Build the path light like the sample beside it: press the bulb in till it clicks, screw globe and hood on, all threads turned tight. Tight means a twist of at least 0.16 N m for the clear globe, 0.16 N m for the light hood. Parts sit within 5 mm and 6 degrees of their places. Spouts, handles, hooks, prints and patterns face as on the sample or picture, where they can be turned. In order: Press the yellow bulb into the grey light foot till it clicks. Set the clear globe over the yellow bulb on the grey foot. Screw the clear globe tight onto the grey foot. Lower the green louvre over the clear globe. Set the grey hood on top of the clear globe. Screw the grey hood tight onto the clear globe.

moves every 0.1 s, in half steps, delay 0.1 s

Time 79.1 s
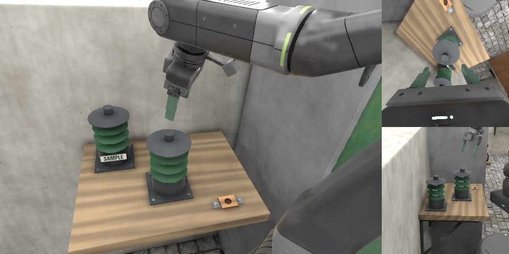C534 R497574380484596522466516407079e563506295

hold
hold
hold
hold
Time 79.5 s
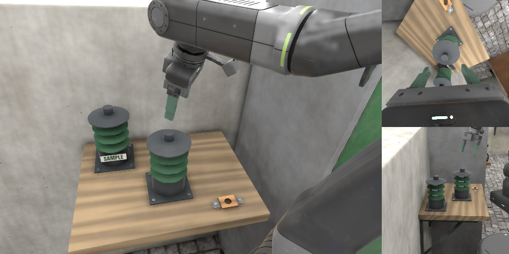C534 R497574381484596523466516407079e563506295

hold
hold
hold
hold
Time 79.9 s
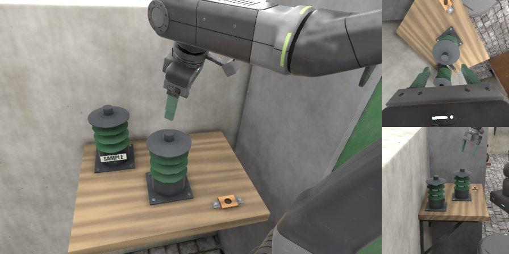C534 R497574381484596522466516407079e563506295

done
